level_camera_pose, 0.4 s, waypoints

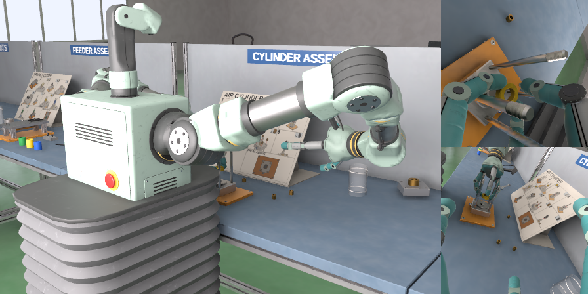R 228 291 1190, -52 17 84, 85 4 52, 142, tips 0 -82 147, 71 41 147, -71 41 147. L -9 407 1401, 56 66 -50, 49 -75 -44, 26, tips 0 17 145, 20 -8 146, -22 -9 145. Base. Camera 504, 0 24 97, 100 2 0
R557573548448517584585504552142t500500500i500500500m500500500 L498602600556566450549425456026t500500500i500500500m500500500 B500500500

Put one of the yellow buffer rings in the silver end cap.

R557573547448517584585504552142 L498611600556566450549425456011i493500498m506500498
